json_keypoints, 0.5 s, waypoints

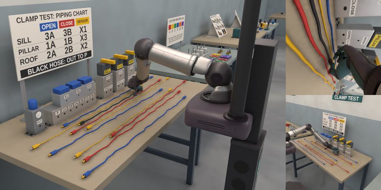R 659 -343 14, 1 -75 -67, 100 1 0, 5, tips 18 33 105, 18 62 107, 6 44 73, -10 40 65, -21 39 59. Base. Camera -234 1180 671, 46 -81 -37, -87 -50 2
{"arm": {"points": [658.4, -253.5, 93.7, 647.1, -343.1, 13.8, 671.7, -342.8, 13.8], "thumb": [18.0, 33.0, 105.2], "index": [18.3, 61.7, 106.6], "middle": [6.3, 43.5, 72.8], "ring": [-9.7, 40.3, 64.9], "little": [-21.0, 39.3, 58.7]}, "base": [0.0, 0.0, 0.000]}

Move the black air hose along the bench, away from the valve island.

{"arm": {"points": [658.5, -253.0, 78.3, 644.5, -342.4, -1.8, 673.4, -342.2, -1.8], "thumb": [17.7, 30.3, 106.0], "index": [17.8, 64.0, 107.6], "middle": [6.3, 43.5, 74.4], "ring": [-9.6, 40.4, 65.3], "little": [-21.4, 39.1, 58.9]}, "base": [-0.1, 0.1, 0.000]}
